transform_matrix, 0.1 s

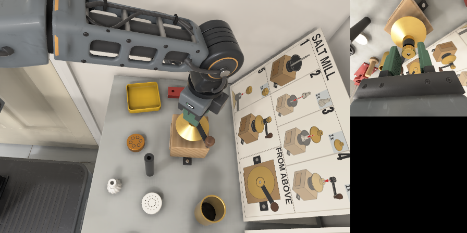R 669 159 932, 0 0 -100, 55 83 0, 35. Camera 596 -111 1380, 5 49 -87, 100 5 8
matrix: -0.833 0.553 0.003 0.669 0.553 0.833 -0.001 0.159 -0.003 0.000 -1.000 0.932; gripper: 0.035

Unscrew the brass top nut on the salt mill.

matrix: -0.771 0.637 0.003 0.668 0.637 0.771 -0.002 0.159 -0.004 0.001 -1.000 0.930
